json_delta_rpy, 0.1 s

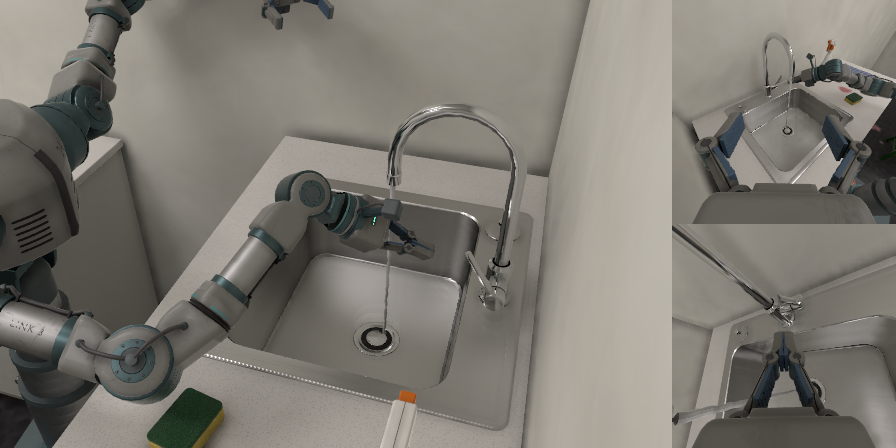R 719 44 138, 82 22 -53, -8 -86 -50, 0. L 454 407 358, 64 -73 -26, -75 -66 1, 96. Camera 736 -746 791, -15 78 -61, 98 19 0

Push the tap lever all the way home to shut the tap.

{"right": {"position": {"x": 5.5, "y": 1.4, "z": -2.9}}}
